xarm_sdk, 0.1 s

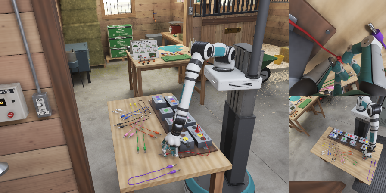R 503 406 1, 26 0 -97, 97 0 26, 41, tips 0 27 101, 26 -8 108, 17 24 149, -17 23 149, -26 -9 108. Base. Camera 636 1470 891, 0 -91 -42, -100 3 -5
arm.set_servo_cartesian([502.6, 405.8, 0.5, 165.0, 0.0, 90.2])
arm.set_gripper_position(219)
arm.move_thumb(0.0, 27.1, 100.5)
arm.move_index(25.7, -8.4, 108.3)
arm.move_middle(17.1, 23.7, 148.5)
arm.move_ring(-16.9, 23.1, 148.7)
arm.move_little(-25.5, -8.6, 108.0)
base.move(0.0, 0.0, 0.0)

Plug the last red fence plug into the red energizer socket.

arm.set_servo_cartesian([502.0, 404.5, -1.6, 164.0, -0.2, 90.6])
arm.set_gripper_position(192)
arm.move_thumb(0.0, 26.7, 99.6)
arm.move_index(26.2, -8.7, 108.3)
arm.move_middle(14.6, 20.3, 148.5)
arm.move_ring(-14.4, 19.7, 148.6)
arm.move_little(-25.8, -8.4, 108.7)
base.move(-0.1, -0.2, 0.0)
